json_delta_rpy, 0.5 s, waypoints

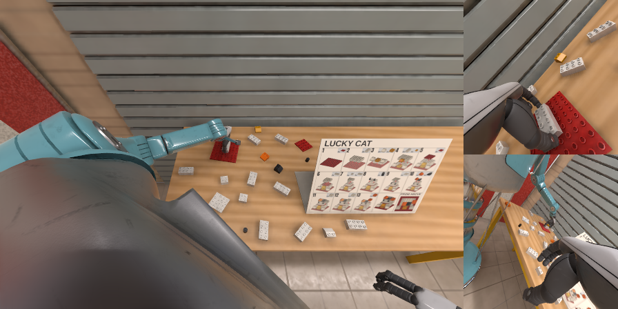R 343 -230 151, 3 17 -98, 17 97 17, 60, tips 15 10 125, 21 84 126, 4 85 125. L 471 461 32, 0 0 -100, -81 -58 0, 40, tips 15 -9 125, 15 -82 126, 6 -45 63. Base. Head 45 52. Camera 100 53 661, 43 43 -79, 71 -71 0

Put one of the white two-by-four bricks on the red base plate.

{"right": {"position": {"x": -0.3, "y": 0.2, "z": 0.2}, "thumb": {"thumb_x": -0.5, "thumb_y": -0.1, "thumb_z": 0.0}, "index": {"index_x": 0.0, "index_y": 0.2, "index_z": 0.0}, "middle": {"middle_x": 0.0, "middle_y": 0.1, "middle_z": 0.0}}, "left": {"position": {"x": 0.1, "y": -0.1, "z": 3.0}, "grip": 0.26, "thumb": {"thumb_x": 1.0, "thumb_y": -10.0, "thumb_z": 0.0}, "index": {"index_x": 0.6, "index_y": 9.3, "index_z": -0.5}, "middle": {"middle_x": 0.0, "middle_y": -0.1, "middle_z": 0.0}}, "base": {"forward": 0.0, "left": -0.1, "turn_left": 0.0}}
